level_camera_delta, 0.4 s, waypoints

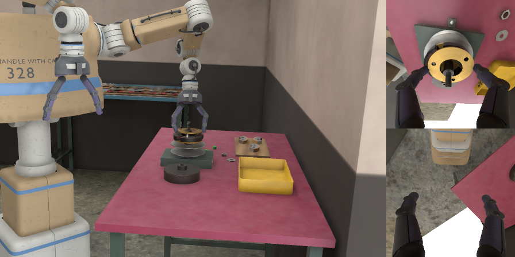R -306 233 1113, 0 100 0, 76 0 65, 126, tips 0 -74 146, 0 74 147. L -1 382 1584, 2 97 -25, 100 0 8, 89, tips 0 54 146, 0 -51 147. Base. Camera 513, 1 23 97, 100 -3 0

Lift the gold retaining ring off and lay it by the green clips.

R499500500500500500500 L500489501500500500479t500492500i500514500 B500500500
